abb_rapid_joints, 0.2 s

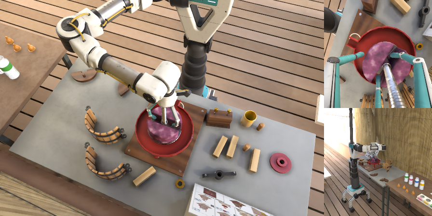R joints 92 31 -95 109 -92 85 -98, 424 -25 184, 0 0 -100, 100 -8 0, 92, tips 0 -56 199, 43 25 199, -44 26 199. Torso joints 346. Base. Camera 855 126 1091, -45 -18 -88, -33 94 -2
MoveAbsJ [91.9,31.5,-95.3,108.9,-92.5,84.8,-98.0], vmax, fine, tool0;
g_MoveTo 91.7;
Set_thumb [0.0,-55.7,199.4];
Set_index [43.2,25.5,199.2];
Set_middle [-43.8,25.8,199.2];
Set_torso [346.5];
Set_base [0.0,0.0,0.0];

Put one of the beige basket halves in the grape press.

g_MoveTo 88.7;
Set_thumb [0.0,-50.7,199.3];
Set_index [44.1,25.8,199.2];
Set_middle [-43.8,25.8,199.3];
Set_base [0.0,-0.1,0.0];
